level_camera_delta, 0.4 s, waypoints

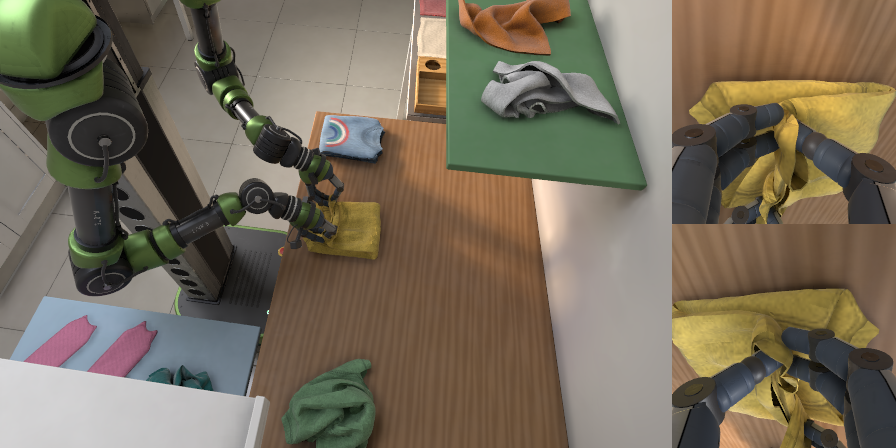R -30 916 514, 39 92 7, -90 36 24, 0, tips 0 -7 143, 12 7 145, -12 7 145. L -13 917 629, 35 92 -17, 93 -36 -3, 0, tips 0 7 143, 12 -9 145, -12 -9 145. Base. Camera 1766, 0 86 51, 100 0 0

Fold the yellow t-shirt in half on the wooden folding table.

R491506500t500504498i500496498m500496498 L497506501500500499500t500495498i500504499m500504498 B500500500
